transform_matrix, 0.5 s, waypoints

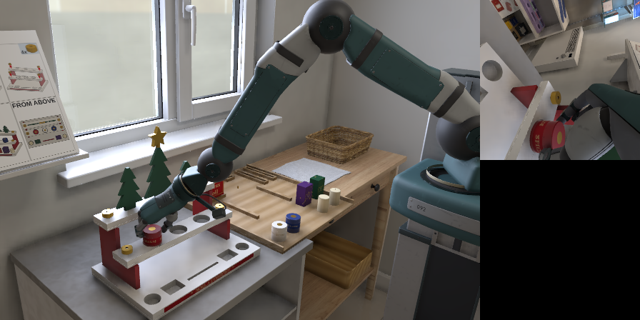R 449 -515 932, -15 -51 -85, 96 -28 0, 25, tips 15 19 124, 15 73 125, 6 45 63. Base. Camera 939 222 1439, -68 -64 -35, -70 72 3
matrix: 0.233 0.960 -0.152 0.449 0.812 -0.279 -0.513 -0.515 -0.535 -0.004 -0.845 0.932; gripper: 0.025; thumb: 0.015 0.019 0.124; index: 0.015 0.073 0.125; middle: 0.006 0.045 0.063
base: 0.000 0.000 0.000

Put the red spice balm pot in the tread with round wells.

matrix: 0.234 0.960 -0.154 0.449 0.815 -0.280 -0.507 -0.514 -0.530 -0.007 -0.848 0.930; gripper: 0.026; thumb: 0.015 0.017 0.124; index: 0.015 0.075 0.125
